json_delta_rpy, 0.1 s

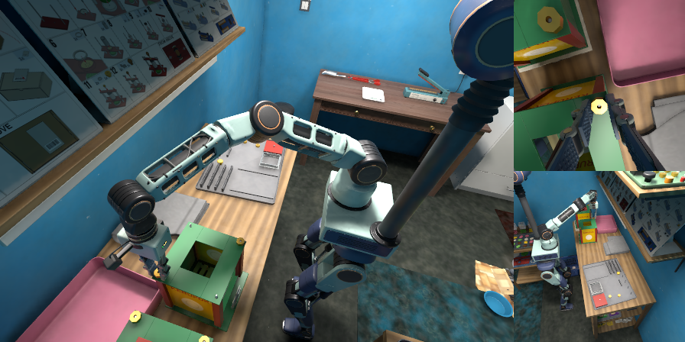R 511 432 238, -1 2 -100, 100 -2 -1, 24. Base. Camera 210 686 928, 16 -71 -68, -96 -28 7

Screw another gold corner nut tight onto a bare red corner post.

{"arm": {"rotation": {"roll": 0.2, "pitch": -0.2, "yaw": 12.6}, "grip": 0.24}}
